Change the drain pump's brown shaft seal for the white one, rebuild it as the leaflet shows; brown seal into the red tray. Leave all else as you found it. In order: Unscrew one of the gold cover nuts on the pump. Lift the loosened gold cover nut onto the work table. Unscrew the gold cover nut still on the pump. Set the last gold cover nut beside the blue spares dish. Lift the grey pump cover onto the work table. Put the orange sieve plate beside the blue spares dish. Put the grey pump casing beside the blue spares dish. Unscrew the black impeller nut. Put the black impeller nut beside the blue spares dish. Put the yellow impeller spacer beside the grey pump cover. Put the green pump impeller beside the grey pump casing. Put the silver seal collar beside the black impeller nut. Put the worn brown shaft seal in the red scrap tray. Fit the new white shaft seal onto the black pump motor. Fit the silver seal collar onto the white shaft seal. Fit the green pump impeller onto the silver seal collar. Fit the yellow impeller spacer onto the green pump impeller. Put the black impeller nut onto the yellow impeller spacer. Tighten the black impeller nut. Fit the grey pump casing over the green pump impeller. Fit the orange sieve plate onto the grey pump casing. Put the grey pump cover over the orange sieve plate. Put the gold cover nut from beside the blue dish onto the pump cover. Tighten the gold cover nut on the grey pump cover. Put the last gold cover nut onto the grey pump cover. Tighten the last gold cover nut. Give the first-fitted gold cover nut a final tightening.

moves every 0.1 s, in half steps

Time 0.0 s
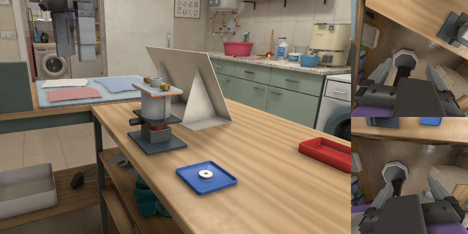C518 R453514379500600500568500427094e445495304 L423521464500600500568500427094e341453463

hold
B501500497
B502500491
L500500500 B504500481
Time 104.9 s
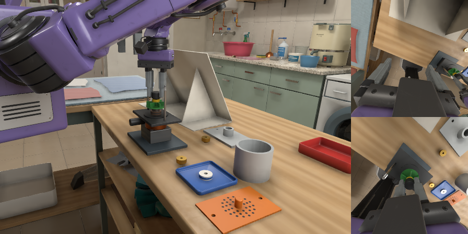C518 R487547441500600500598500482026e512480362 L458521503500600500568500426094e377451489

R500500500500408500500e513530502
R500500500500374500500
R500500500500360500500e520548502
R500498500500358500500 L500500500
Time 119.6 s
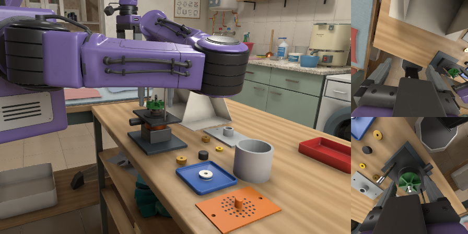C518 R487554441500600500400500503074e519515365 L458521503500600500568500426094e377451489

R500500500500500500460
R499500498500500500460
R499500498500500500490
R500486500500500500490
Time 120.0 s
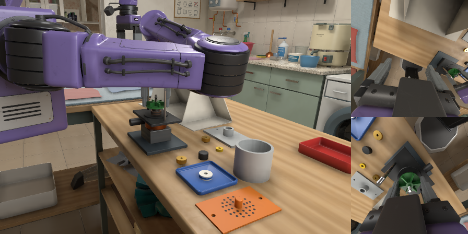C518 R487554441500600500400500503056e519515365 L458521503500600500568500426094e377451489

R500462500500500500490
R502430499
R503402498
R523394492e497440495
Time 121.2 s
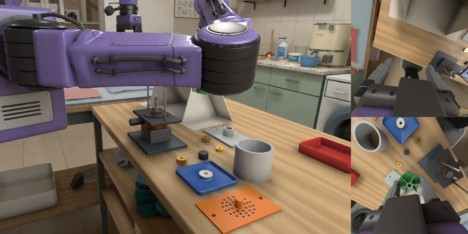C518 R526541430499600500400499507056e519510351 L458521503500600500568500426094e377451489

R630594461499506498500
R622604463501506497500
R614614465501506497500
R600622469 L500500500
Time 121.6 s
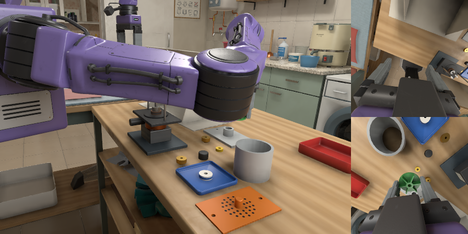C518 R546558424499600500401499510056e518519347 L458521503500600500568500426094e377450489

R582630474501504497500e491556496
R556622482
R532604491
R512576498
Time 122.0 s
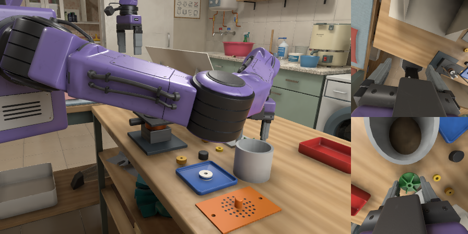C518 R555577421499600500401499512056e516527346 L458521503500600500568500426094e377451489

R501552502
R499532503
hold
hold
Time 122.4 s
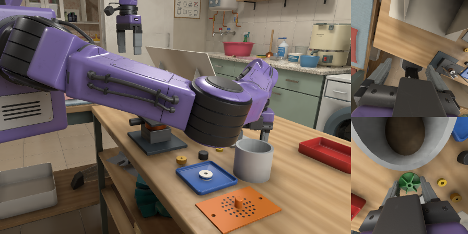C518 R555583421500600500401500512056e516529346 L458521503500600500568500426094e377451489

hold
R498502501500500500514
hold
hold
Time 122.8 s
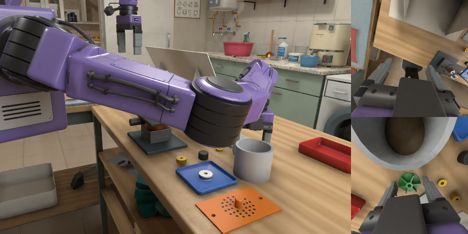C518 R555583421500600500401500512070e516529346 L458521503500600500568500426094e377451489

hold
R500494500
R499470498
R496440500e504482500
R476400507500496500500e507470501
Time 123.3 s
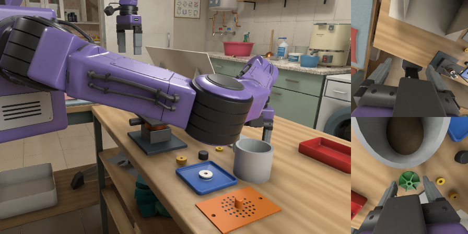C518 R555579421500600500401500512070e516528346 L458521503500600500568500426094e377451489

R453372515500490500500e509460504
R428358523500486500500
R407360527498482501500
R390370533498482501500
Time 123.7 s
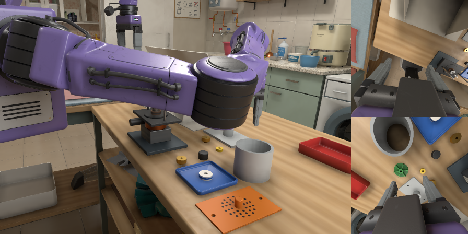C518 R545558424500600501400500505070e517520346 L458521503500600500568500426094e377451489

R379382534498480501472
R368392539498480501500
R359402539498478501500e506442538
R352416543498478501500e505446553
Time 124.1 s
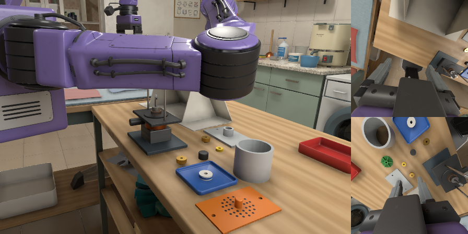C518 R525539430501600500400501494042e519510350 L458521503500600500568500426094e377451489

R346432544499480503500
R342460546499480503500
R346492544499482503500
R371540537498484501500
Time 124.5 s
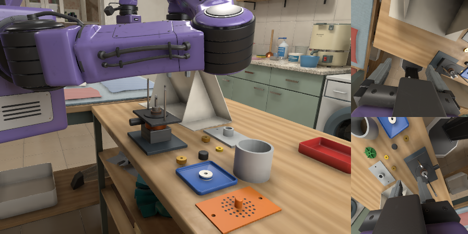C518 R500531437501600500401501483042e519503360 L458521503500600500568500426094e377451489

R403576528501486502500e501546550
R443588517
R470576508
R490546503
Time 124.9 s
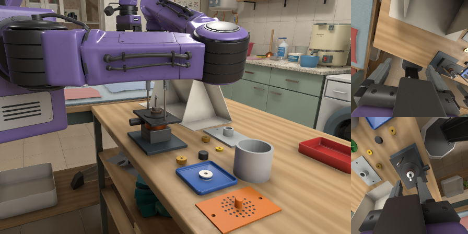C518 R488543441500600500403500477042e519510366 L458521503500600500568500426094e377451489

R496522500
R498506501500500500500
hold
R500500500
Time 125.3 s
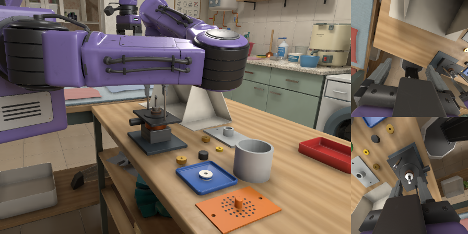C518 R487546441500600500403500477042e519512366 L458521503500600500568500426094e377451489

hold
R500510500500494500500
R500528500500486500500
R500544500500482500500
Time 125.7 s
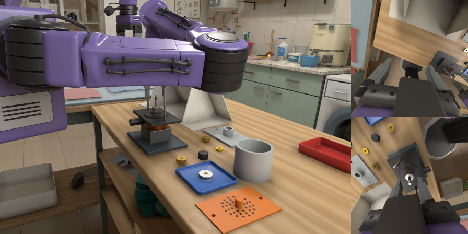C518 R487548441500600500404500473042e519513366 L458521503500600500568500426094e377451489

R502550499
R502546499500492500500
R500538500
R500526500
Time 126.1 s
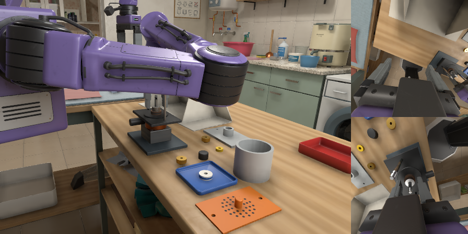C518 R487556441500600500405500468042e519519365 L458521503500600500568500426094e377451489

hold
hold
hold
hold
R500500500500500500460
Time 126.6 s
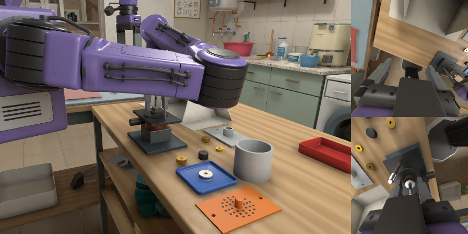C518 R487557441500600500405500468042e519520365 L458521503500600500568500426094e377451489

R500500500500500500460
R500500500500500500476
hold
R500486500e499498505
